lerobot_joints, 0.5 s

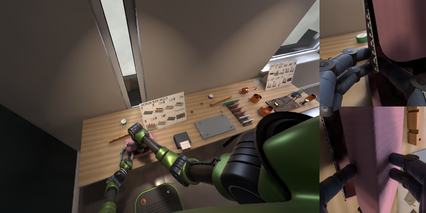R joints -31 11 76 10 -105 32, 480 11 152, 35 0 -94, 94 0 35, 42, tips 0 -30 145, 12 29 146, -12 29 146. L joints 2 -6 47 111 -55 -56, 486 124 99, 98 -17 -12, -19 -95 -23, 1, tips 0 9 145, 12 -11 146, -12 -6 146. Torso joints 837. Base. Camera 104 -22 1056, 59 -19 -79, -31 -95 0
{"right_j1.pos": -30.8, "right_j2.pos": 11.5, "right_j3.pos": 76.1, "right_j4.pos": 10.1, "right_j5.pos": -104.6, "right_j6.pos": 31.7, "right_grip.pos": 33, "right_thumb_x.pos": 0.0, "right_thumb_y.pos": -29.8, "right_thumb_z.pos": 145.0, "right_index_x.pos": 11.5, "right_index_y.pos": 28.9, "right_index_z.pos": 146.2, "right_middle_x.pos": -11.5, "right_middle_y.pos": 28.9, "right_middle_z.pos": 146.3, "left_j1.pos": 2.2, "left_j2.pos": -5.7, "left_j3.pos": 47.3, "left_j4.pos": 110.8, "left_j5.pos": -55.1, "left_j6.pos": -56.2, "left_grip.pos": 0, "left_thumb_x.pos": 0.0, "left_thumb_y.pos": 9.4, "left_thumb_z.pos": 145.0, "left_index_x.pos": 11.5, "left_index_y.pos": -10.6, "left_index_z.pos": 146.1, "left_middle_x.pos": -11.5, "left_middle_y.pos": -5.8, "left_middle_z.pos": 146.5, "t1.pos": 836.9, "forward.pos": 0.0, "left.pos": 0.0, "turn_left.pos": 0.0}

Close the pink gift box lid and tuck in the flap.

{"right_j1.pos": -30.7, "right_j2.pos": 11.6, "right_j3.pos": 75.8, "right_j4.pos": 10.1, "right_j5.pos": -104.6, "right_j6.pos": 31.6, "right_grip.pos": 21, "right_thumb_x.pos": 0.0, "right_thumb_y.pos": -24.8, "right_thumb_z.pos": 144.3, "right_index_x.pos": 11.5, "right_index_y.pos": 23.7, "right_index_z.pos": 145.5, "right_middle_x.pos": -11.5, "right_middle_y.pos": 24.6, "right_middle_z.pos": 145.8, "left_j1.pos": 3.3, "left_j2.pos": -10.7, "left_j3.pos": 51.9, "left_j4.pos": 109.8, "left_j5.pos": -55.8, "left_j6.pos": -56.2, "left_grip.pos": 11, "left_thumb_x.pos": 0.0, "left_thumb_y.pos": 16.0, "left_thumb_z.pos": 145.1, "left_index_x.pos": 11.5, "left_index_y.pos": -14.8, "left_index_z.pos": 146.0, "left_middle_x.pos": -11.5, "left_middle_y.pos": -14.8, "left_middle_z.pos": 146.3, "t1.pos": 836.7, "forward.pos": -0.1, "left.pos": 0.1, "turn_left.pos": 0.0}
